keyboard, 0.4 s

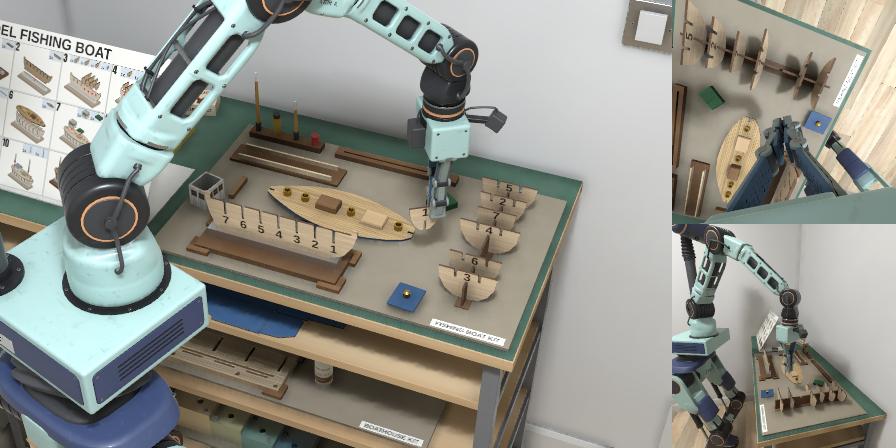R 165 1073 1343, 1 100 0, 20 0 -98, 3. Camera 2017, 0 64 77, 100 0 0

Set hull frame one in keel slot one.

> a50 r14 w3 q17 x3
